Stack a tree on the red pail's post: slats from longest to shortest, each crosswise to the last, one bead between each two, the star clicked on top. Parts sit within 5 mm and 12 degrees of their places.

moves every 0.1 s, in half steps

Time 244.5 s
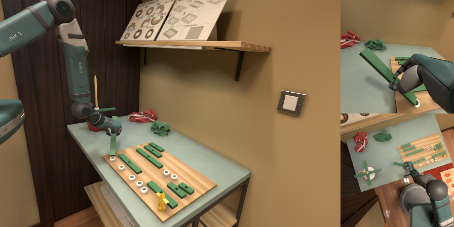C518 R432605470490584554598500519011t515528624i515564626m507544563e402476426

R476566549524504505500
R493580542524506505500
R501580532524508505500
R503568520520508503500
R503550510515506501500
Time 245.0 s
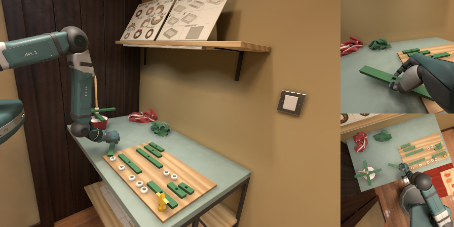C518 R429623480491571570599500513011t515528624i515564626m507544563e407499439

R504528501508504501500
hold
hold
hold
R499470502
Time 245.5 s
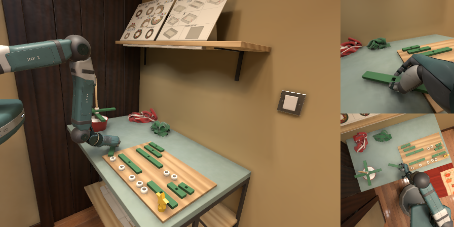C518 R430626481492569572599500511010t515529624i515563626m507544563e408504440

R498440506500498500500
R492418522500494500500
R483412539498490499500
R478408554498488499500
R476408559498486499500
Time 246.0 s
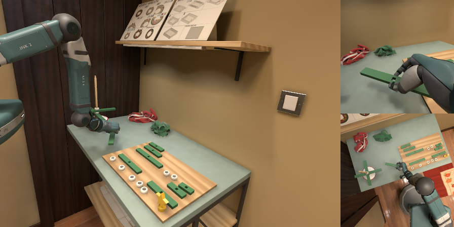C518 R427607488488569571599500516011t515528624i515564626m507544563e400485436

R473408562496486499500
R473408562496486500500
R473406562497486501500
R473406562498488499500
R474408563498488499500
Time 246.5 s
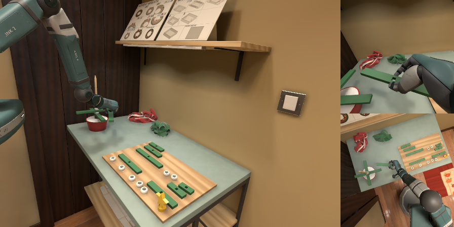C518 R420583503480571567596500528011t515528624i515564626m507544563e386467428

R473408562498488499500
R473408562496488499500
R471408560496488499500
R469408561498488499500
R467408560498488499500
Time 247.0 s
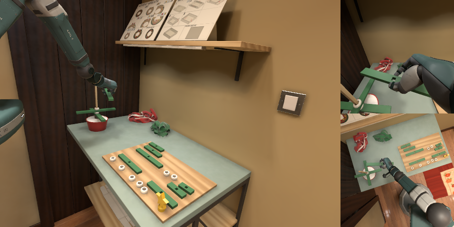C518 R414560519474573563593500538011t515528624i515564626m507544563e377458420

R462408561496488499500
R459412559496486499500
R447420555497484497500
R434428552497482497500
R420452554496482499500
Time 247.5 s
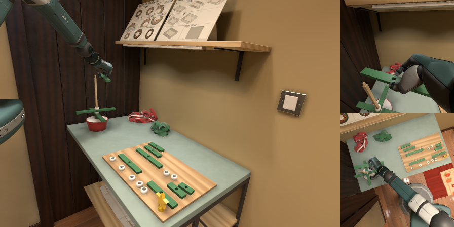C518 R402539533468576557587500549011t515528624i515564626m507544563e370454417

R416476559498482499500t500511497i502488496m500501500
R429500559498484499500
R449510551500488500500
R471508532
hold
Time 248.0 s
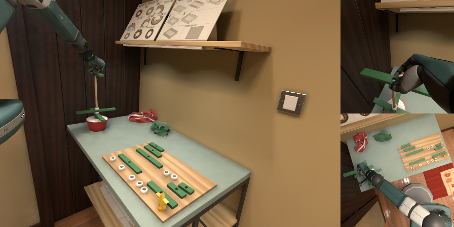C518 R387538546462577552581500559012t514528624i515564625m507545563e367457423

hold
hold
hold
hold
hold
R501516498499502502500t502513497i502489497
